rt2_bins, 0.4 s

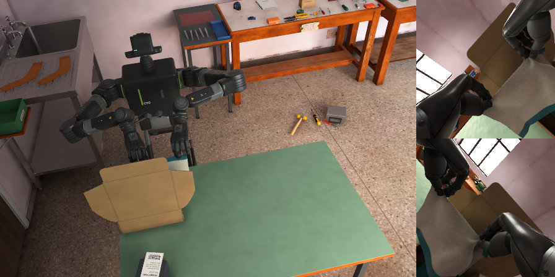R 554 -78 341, 37 0 -93, 89 30 36, 1, tips 17 37 124, 21 53 126, 4 53 126, -13 47 122, -28 49 109. L 553 87 342, 37 0 -93, -89 28 -36, 0, tips 17 -41 125, 23 -55 126, 8 -55 127, -12 -47 122, -27 -49 110. Base. Camera 1713 117 1499, -73 7 -68, 17 98 -8

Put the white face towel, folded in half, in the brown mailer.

0 128 127 128 128 128 128 255 128 128 128 128 128 128 128 128 128 128 128 128 128 128 128 128 127 128 128 128 128 255 128 128 128 128 128 128 128 128 128 128 128 128 128 128 128 129 56 128
